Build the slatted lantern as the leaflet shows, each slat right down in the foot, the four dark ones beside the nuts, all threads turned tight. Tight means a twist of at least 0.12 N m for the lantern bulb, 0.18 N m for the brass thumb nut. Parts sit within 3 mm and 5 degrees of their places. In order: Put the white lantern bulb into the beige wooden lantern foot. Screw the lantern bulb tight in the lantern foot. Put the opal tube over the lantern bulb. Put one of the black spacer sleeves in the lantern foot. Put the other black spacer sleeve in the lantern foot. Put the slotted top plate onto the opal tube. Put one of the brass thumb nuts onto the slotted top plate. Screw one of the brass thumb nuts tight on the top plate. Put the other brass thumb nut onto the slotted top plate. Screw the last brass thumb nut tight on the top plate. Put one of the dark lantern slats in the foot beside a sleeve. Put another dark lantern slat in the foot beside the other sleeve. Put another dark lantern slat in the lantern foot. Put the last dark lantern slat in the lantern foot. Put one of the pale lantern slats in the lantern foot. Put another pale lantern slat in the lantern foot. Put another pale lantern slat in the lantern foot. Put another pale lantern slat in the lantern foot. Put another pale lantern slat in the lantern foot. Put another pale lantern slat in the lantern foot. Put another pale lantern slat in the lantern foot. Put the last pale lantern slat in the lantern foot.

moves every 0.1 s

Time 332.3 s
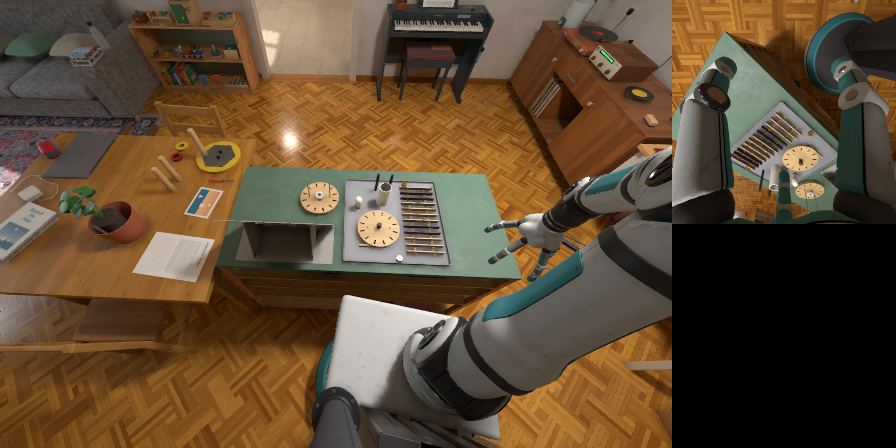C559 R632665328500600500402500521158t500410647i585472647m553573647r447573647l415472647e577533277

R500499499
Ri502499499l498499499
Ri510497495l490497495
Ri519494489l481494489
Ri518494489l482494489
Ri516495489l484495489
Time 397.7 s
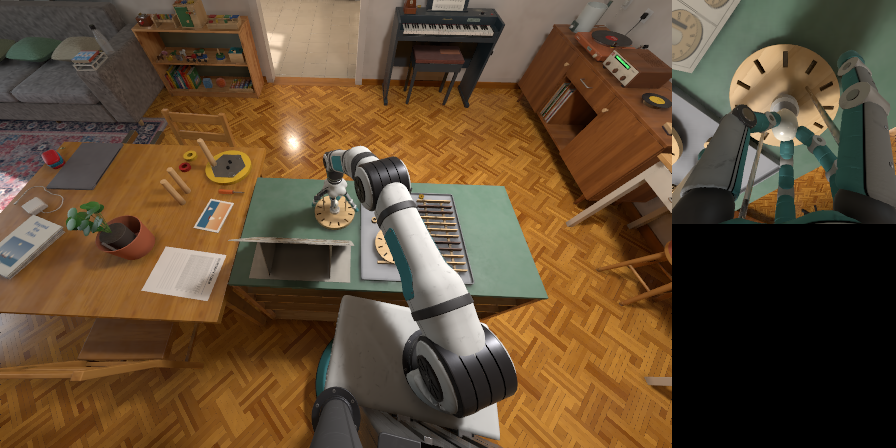C559 R498723414500600500517500599025t500480646i591471645m516514646r492518645l400467640e523600336

R500503499500502500500i499500500r502485493
hold
R501499499500500500500i498501501m485492492r501485493
hold
hold
hold
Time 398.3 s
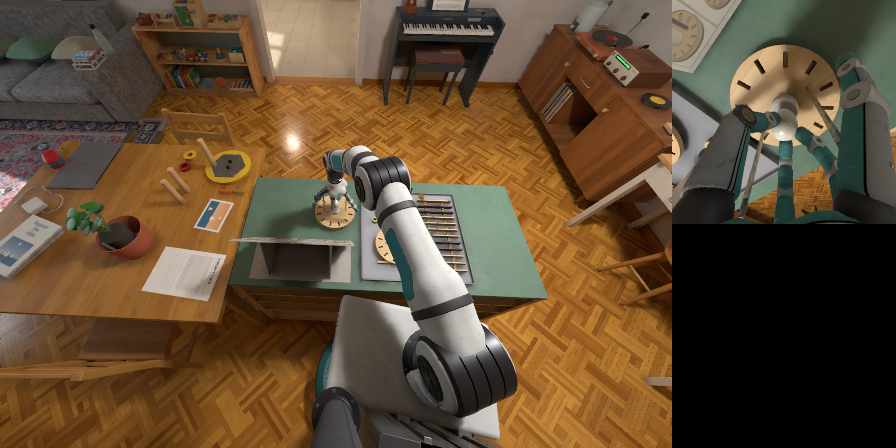C559 R498722414500600500516500599024t500480646i589471645m515515645r491517645l400467640e523599335

R501498499500500500500
Rt501517490m485492492r502485493
R501499499
hold
Rt501517491m488491493r504487494
R501501499500502500500t500508496m493496497r501493497
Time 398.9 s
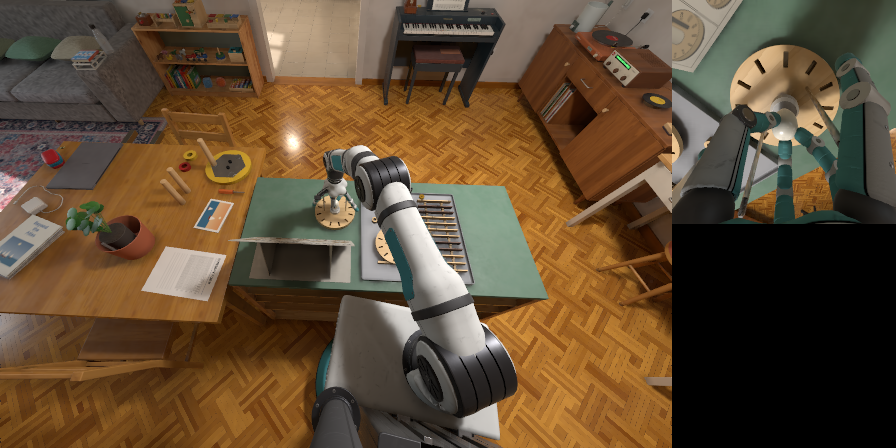C559 R498722414501600500516500599024t500480646i589471645m514515645r490517645l400467640e523599335

R500503499501503501500t500499500m500499500r500500501
R500504499m500501500r499500500
Rr499501500
R501502498t500500499m500502500
R501497498m501502500r499501500
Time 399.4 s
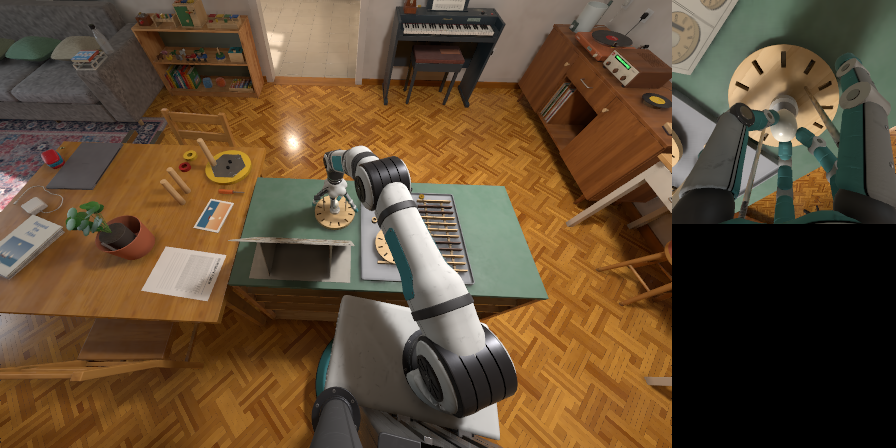C559 R498723414500600500518500598029t500477646i589471645m515517646r489519646l400467640e523600335

R501490499t500495500i503499499m503505500r496504500l498500499
R501481499t500490500i513496493m505509500r492508500l494498495
R501474498t500487501i517494489m506511501r491510501l495498496
R501471498t500488500i515495489m506512501r491510501l490497492
R502467498t500489500i512496490m506511501r492510501
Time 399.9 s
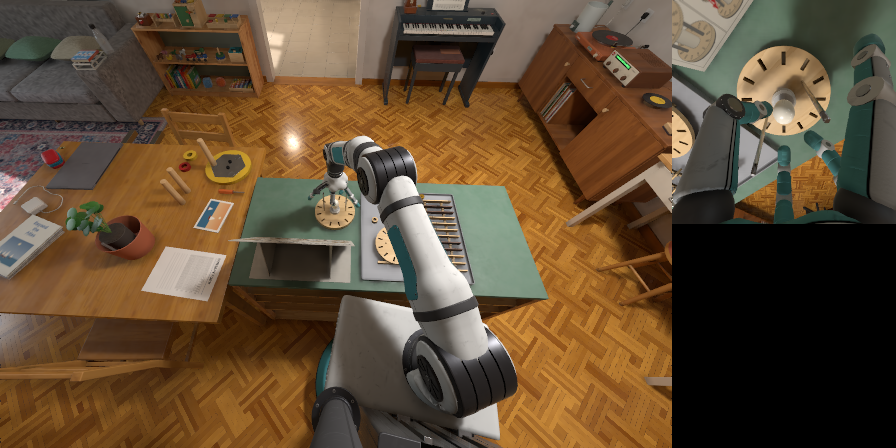C559 R498711414500600501518499598057t500463647i605466635m522529647r479529646l394466636e524592333

R504462499t500489500i508497493m507510500r493510500
R514461498t500489500m507510500r493510500l496499496
R526464497t500492500i503499498l497499497
R540473497t500495500l497499497
R553485496499501500500r498502500
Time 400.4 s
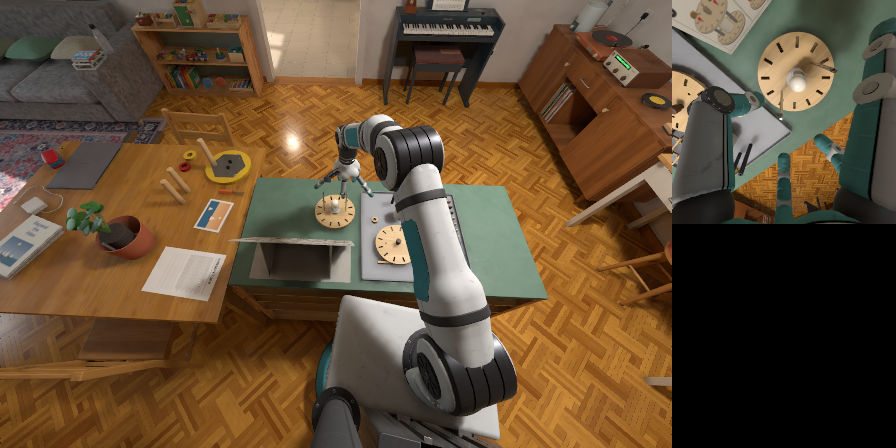C559 R511694413500600501518499598083t500450647i613463629m529540647r471540646l390464632e530576330

R561494495
R564498495l497499497
R565499495500501499500
R565499496
R564499495
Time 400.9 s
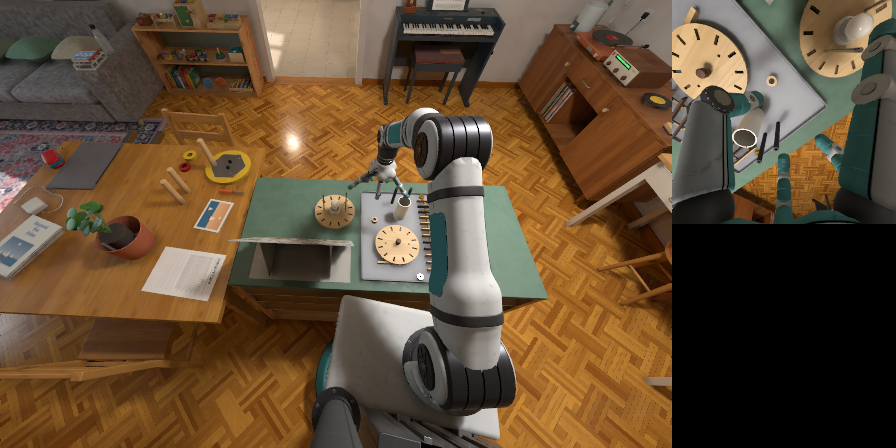C559 R546694411500600500520500598084t500450647i613463629m529540647r470540646l389464631e546570329

R565499495500501500500
R562504496
R556512496
R543521496
R529527497
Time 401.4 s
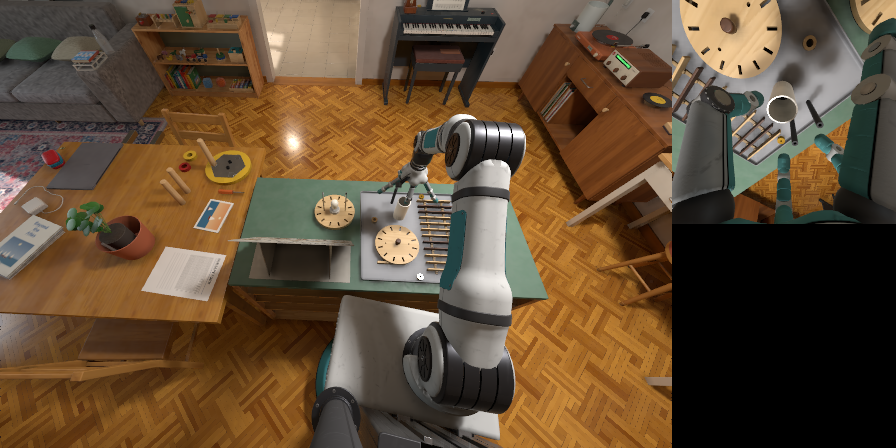C559 R574701409499600500520500598084t500450647i613463629m529540647r470540646l389464631e561573330

R516525498
R506517499
R501509498
hold
hold
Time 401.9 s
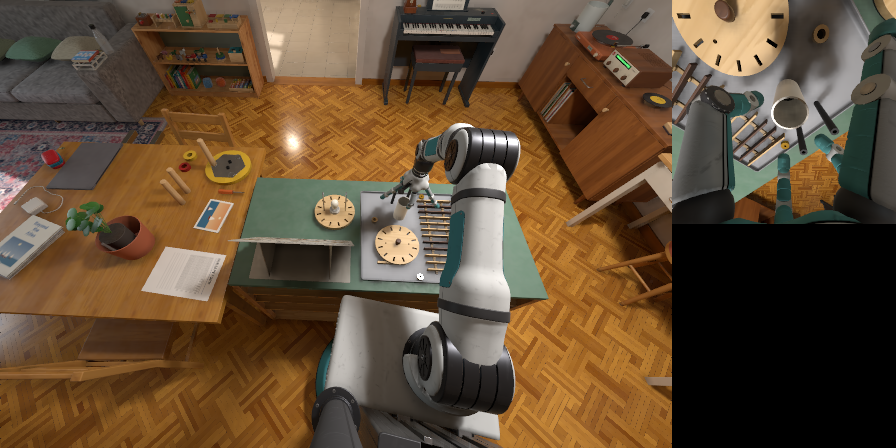C559 R576708409500600500520500598084t500450647i613463629m529540647r470540646l389464631e564579332

R501499499
Rl498499498
R500502499t500504500m498497500r502497500
R498507499t500505500m497496500r503496500
R496512500t500505500
R496516500t500505500m497496500r503496500
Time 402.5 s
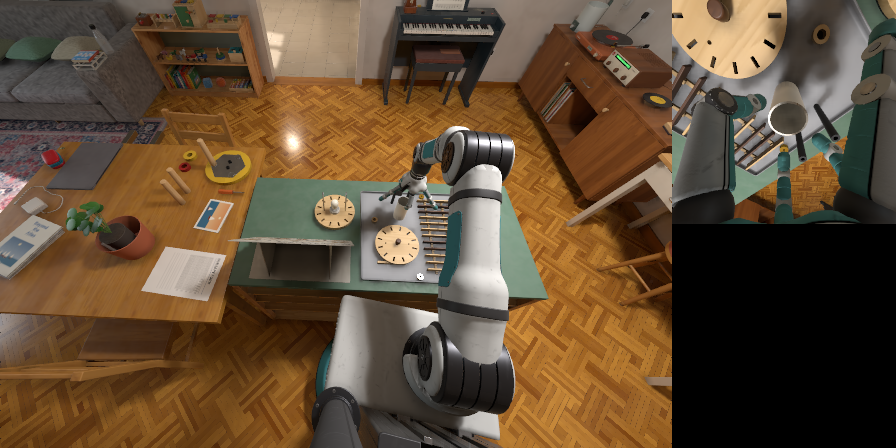C559 R575712409500600500520500598076t500454647i613463629m527537647r473537646l387463629e563581333

R496516500t500505500m497496500r503496500
R497514499t500505500m497496500r503496500
R499511499t500505500m497496500r503496500
R500509499t500505500m497496500r503496500
R500506499t500505500m497496500r503496500
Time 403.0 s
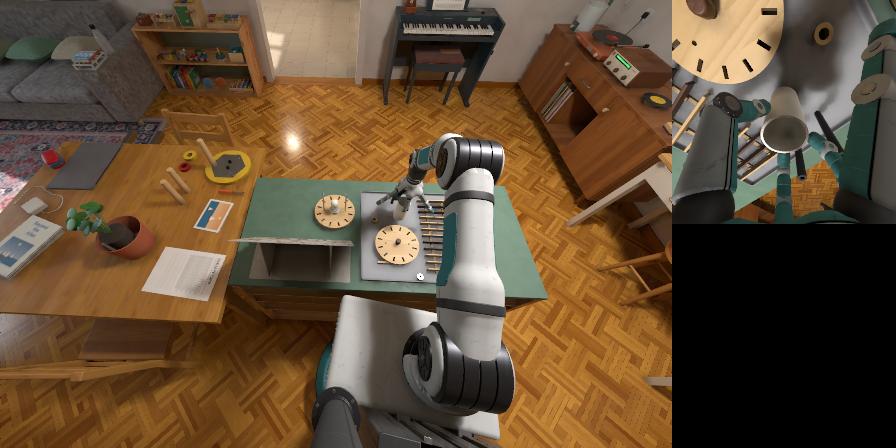C559 R574719410500600500520500598061t500462647i613463629m523531647r477531646l387463629e563587335

R500504499t500505500m497496500r503496500
Rt500505500m497496500r503496500
Rt500505500m497496500r503496500
R501499499t500501500m499499500r503496500
Rt500504499m498497499r502498499
Rt500509496i497501502m495494497r504495497l503501502
R501499498t500514494i494502505m493490495r506491495l506502505
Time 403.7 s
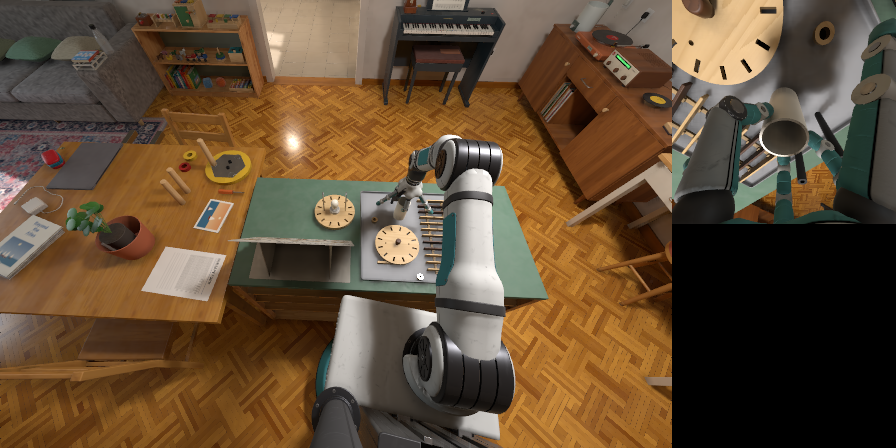C559 R574720410500600500520500598052t500467647i612464630m520528647r480528647l388464630e563588335

Rt500514494i494502505m493490495r507491496l508503507
Ri494502505m493490496r507490496l506502505
Ri494502505r507491496l504501503
R500497499i494502505
R500493499i494502504
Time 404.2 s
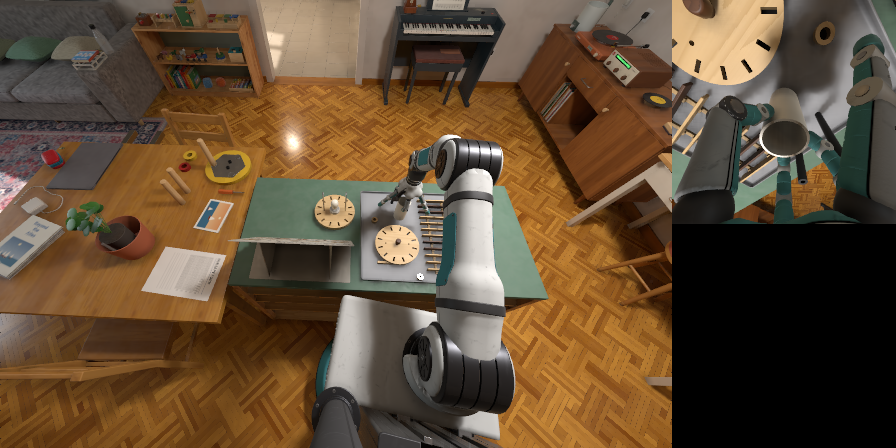C559 R574720409500600500520500598051t500468646i603467637m520527646r480527646l400467640e563587335

R501486499i494502504
R501473499i495502503l500500499
R501458499i494502503
R501446499
R501438498i495501503
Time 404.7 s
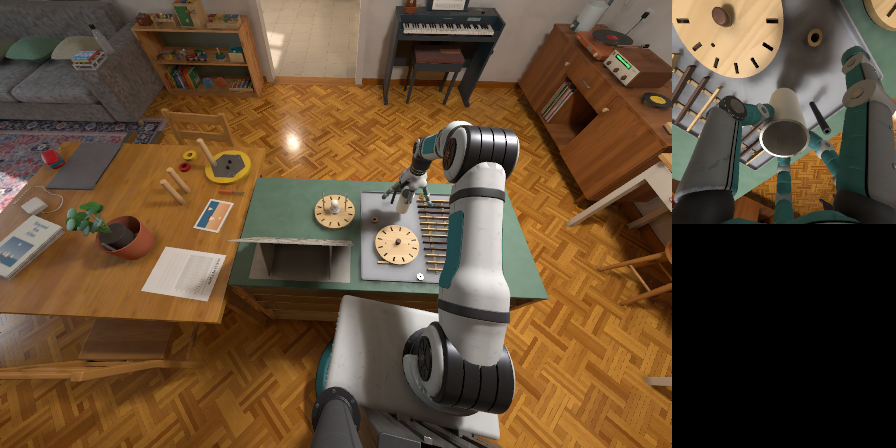C559 R574703410500600500520500598051t500468646i594470643m520528646r480527646l404469643e562575330

R501434498i495502502
R501433499499501500500
R496438500
R488446500
R473461500
